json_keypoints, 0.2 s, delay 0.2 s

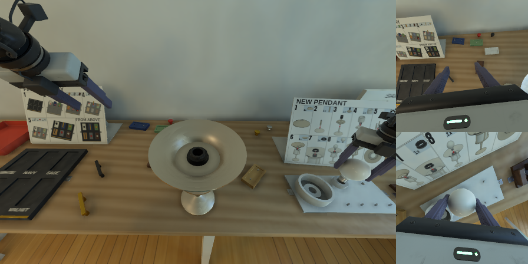R 477 -573 96, 0 0 -100, -61 -79 0, 78. L 533 311 342, 57 6 -82, 10 -100 0, 79. Base. Head 0 39. Camera 156 0 541, 78 0 -63, 0 -100 0
{"right": {"points": [476.8, -573.3, 215.9, 507.2, -534.4, 96.0, 446.9, -612.1, 95.9]}, "left": {"points": [464.3, 304.4, 439.7, 537.8, 261.7, 341.6, 528.3, 360.5, 341.6]}, "base": [0.0, 0.0, 0.000], "head": [0.000, 0.681]}

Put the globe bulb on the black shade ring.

{"right": {"points": [476.6, -538.6, 277.9, 498.3, -496.7, 158.0, 455.8, -580.2, 157.8]}, "left": {"points": [464.4, 304.5, 439.6, 538.0, 261.8, 341.5, 528.4, 360.5, 341.5]}, "base": [0.1, 0.1, 0.000]}
